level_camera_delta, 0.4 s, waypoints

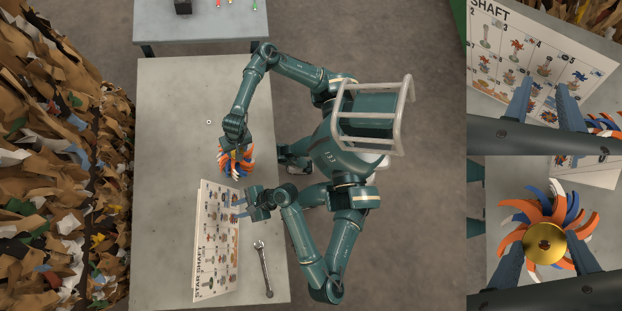R 24 1084 306, 7 99 -15, -92 1 -38, 53. L 21 1015 77, -69 71 -17, -23 0 97, 31. Base. Camera 1332, 1 97 26, 100 -1 0

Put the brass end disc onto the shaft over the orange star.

R500512500500500500490 L500500500 B500500500
